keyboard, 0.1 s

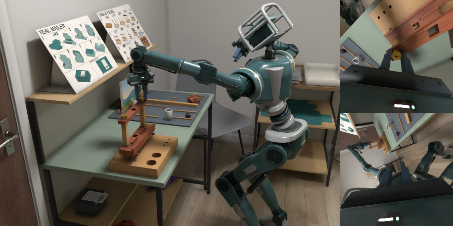R 379 557 2117, -54 50 -68, 30 87 40, 24. L -145 583 1545, -1 100 1, -90 0 -43, 26. Base. Camera 835, -1 39 92, 100 3 0

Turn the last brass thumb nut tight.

L> s1 e11 x25
